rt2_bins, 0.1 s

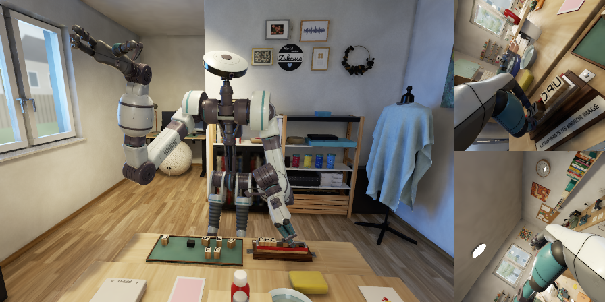R 705 -222 710, 75 64 16, 63 -77 12, 119, tips 21 -14 152, 30 130 154, 6 130 155. L 564 350 45, -3 47 -88, -98 -17 -5, 11, tips 22 -36 153, 23 -79 155, 9 -55 79. Base. Camera 1339 273 546, -95 -20 -22, -21 98 1

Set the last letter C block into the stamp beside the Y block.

0 128 128 128 128 128 128 0 128 128 128 128 128 128 128 128 128 128 124 128 128 128 128 255 128 128 128 128 128 128 128 128 128 128 128 128
